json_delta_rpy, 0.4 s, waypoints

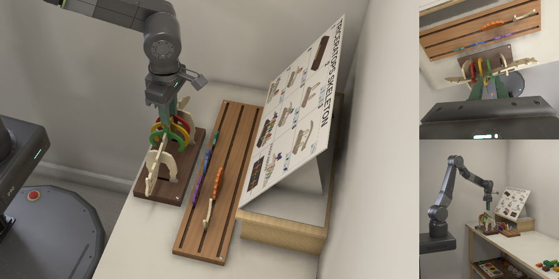R 535 136 213, 0 0 -100, -11 -99 0, 26. Camera 880 -601 1072, -20 62 -76, 95 32 0

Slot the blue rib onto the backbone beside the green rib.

{"arm": {"position": {"x": 27.6, "y": 9.7, "z": -20.2}, "rotation": {"roll": -0.1, "pitch": 0.2, "yaw": -24.7}, "grip": 0.15}}
